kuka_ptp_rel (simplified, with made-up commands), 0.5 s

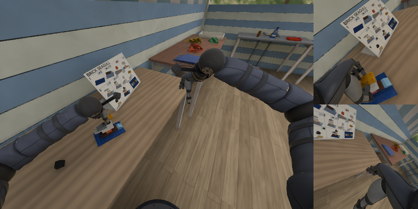R joints 86 50 -68 113 -117 90 -122, 547 -195 242, 0 0 -100, 100 0 0, 96, tips 15 -12 123, 21 106 124, 4 106 125, -13 107 122, -28 104 102. L joints 56 44 -55 118 32 -102 87, 543 211 115, 9 -9 -99, -85 -53 -2, 17, tips 16 -22 107, 18 -64 108, 6 -44 66, -10 -41 59, -21 -41 54. Torso joints 603. Base. Camera 133 -9 561, 74 -8 -67, -11 -99 0

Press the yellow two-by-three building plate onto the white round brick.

R: PTP_REL {A1 0.00, A2 -0.08, A3 -0.03, A4 -0.10, A5 -0.02, A6 -0.01, A7 -0.02}
L: PTP_REL {A1 -0.78, A2 0.06, A3 -0.35, A4 -0.29, A5 -0.73, A6 0.86, A7 0.17}
L: GRIP(14.0)
